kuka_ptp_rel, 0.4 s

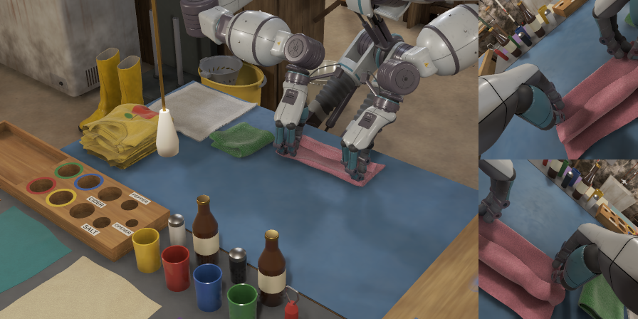R joints 118 -8 -88 89 50 -85 76, 634 388 830, -6 -2 -100, 93 36 -6, 5, tips 22 46 153, 30 71 155, 6 71 154. L joints 55 109 -39 118 77 -37 36, 579 575 831, -7 0 -100, -99 -9 7, 5, tips 21 -46 153, 30 -70 154, 6 -71 154. Torso joints 292. Base. Camera 1669 1528 1805, -50 -67 -55, -79 62 -3

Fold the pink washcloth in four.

R: PTP_REL {A1 -0.28, A2 0.02, A3 -0.20, A4 -0.05, A5 -0.27, A6 0.17, A7 0.04}
R: GRIP(5.5)
L: PTP_REL {A1 -0.10, A2 -0.15, A3 -0.12, A4 -0.01, A5 -0.37, A6 0.11, A7 0.23}
L: GRIP(5.1)
